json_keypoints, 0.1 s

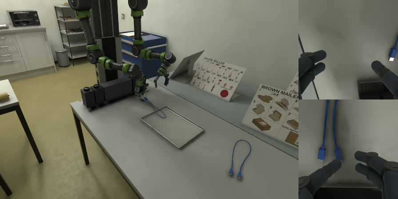R 415 66 793, 0 -1 -100, 27 -96 1, 21, tips 0 -20 145, 12 19 147, -12 19 146. L 409 265 831, 0 -1 -100, -5 -100 1, 76, tips 0 48 146, 12 -44 146, -12 -46 147. Base. Camera 1483 -526 1479, -73 46 -51, 52 85 3
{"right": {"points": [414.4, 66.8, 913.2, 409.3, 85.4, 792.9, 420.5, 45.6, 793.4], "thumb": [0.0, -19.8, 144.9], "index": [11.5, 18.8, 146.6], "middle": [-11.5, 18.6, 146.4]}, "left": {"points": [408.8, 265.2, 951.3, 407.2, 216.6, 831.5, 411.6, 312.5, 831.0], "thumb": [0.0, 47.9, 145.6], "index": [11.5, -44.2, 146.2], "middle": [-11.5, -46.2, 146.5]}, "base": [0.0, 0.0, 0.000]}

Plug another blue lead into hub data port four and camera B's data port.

{"right": {"points": [405.4, 87.0, 895.8, 399.0, 106.2, 775.7, 412.5, 67.1, 775.9], "thumb": [0.0, -19.9, 144.9], "index": [11.5, 18.4, 146.5], "middle": [-11.5, 17.8, 146.3]}, "left": {"points": [408.4, 266.7, 950.7, 407.0, 228.7, 830.9, 410.9, 303.6, 830.5], "thumb": [0.0, 35.9, 145.6], "index": [11.5, -32.2, 146.3], "middle": [-11.5, -34.2, 146.5]}, "base": [0.2, -0.2, 0.000]}
